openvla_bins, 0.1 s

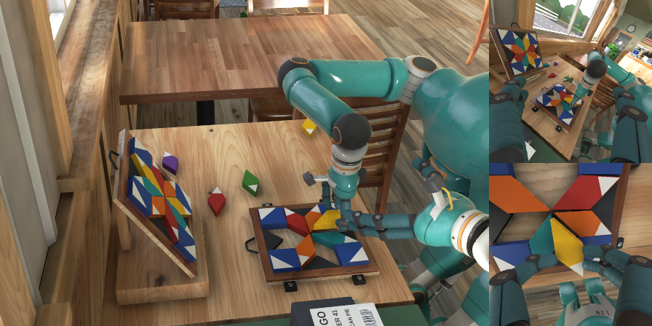R 198 117 1197, -3 75 66, -14 -65 74, 33, tips 0 -27 130, 12 24 131, -12 24 131. L 222 46 851, -50 -29 82, 77 -58 26, 126, tips 0 75 145, 12 -74 147, -12 -74 147. Base. Camera 801, 1 -84 -55

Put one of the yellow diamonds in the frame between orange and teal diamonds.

127 129 129 128 129 128 38 128 128 128 128 128 128 128 128 128 128 128 128 128 128 128 255 128 128 128 128 128 128 128 128 128 128 128 128
